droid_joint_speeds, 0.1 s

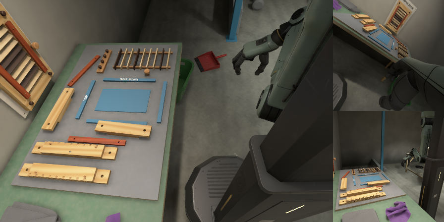R joints 27 -8 115 40 -111 -90, 375 -16 108, 1 2 -100, 24 97 2, 57, tips 19 18 149, 31 94 150, 8 95 150, -14 48 80. Torso joints 770. Base. Camera -276 273 746, 58 8 -81, 1 -100 -10

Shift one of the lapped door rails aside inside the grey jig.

[-0.75, -0.21, 0.17, 0.01, 0.06, -0.03, 0.50, 0.000, 0.000, 0.000, 0.000, 0.000, 0.000, 0.000, 0.000, 0.000, 0.000, 0.000, 0.000, 0.000, 0.000, 0.000, 0.00]
